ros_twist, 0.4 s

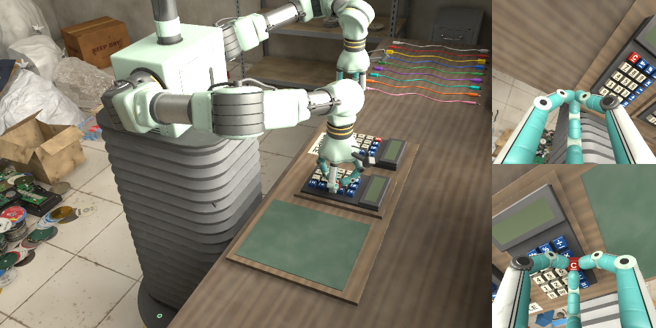R 505 -41 58, -1 0 -100, -82 -58 1, 16, tips 0 -17 133, 14 8 133, -13 7 133. L 425 315 122, 0 0 -100, 88 -48 -1, 0, tips 0 9 146, 6 -3 147, -7 -3 147. Base. Camera 769 -891 744, -43 70 -57, 88 47 -8

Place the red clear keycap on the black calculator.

right_twist: {linear: {x: 0.067, y: 0.153, z: 0.001}, angular: {x: -0.02, y: 0.01, z: 0.80}}
right_gripper: {position: 0.001}
right_thumb: {thumb_x: 0.000, thumb_y: 0.000, thumb_z: 0.000}
right_index: {index_x: 0.000, index_y: 0.000, index_z: 0.000}
right_middle: {middle_x: 0.000, middle_y: 0.000, middle_z: 0.000}
left_twist: {linear: {x: 0.000, y: 0.001, z: 0.000}, angular: {x: 0.00, y: 0.00, z: 0.00}}
left_gripper: {position: 0.001}
left_thumb: {thumb_x: 0.000, thumb_y: 0.000, thumb_z: 0.000}
left_index: {index_x: 0.000, index_y: 0.000, index_z: 0.000}
left_middle: {middle_x: 0.000, middle_y: 0.000, middle_z: 0.000}
cmd_vel: {linear: {x: 0.000, y: 0.000}, angular: {z: 0.000}}
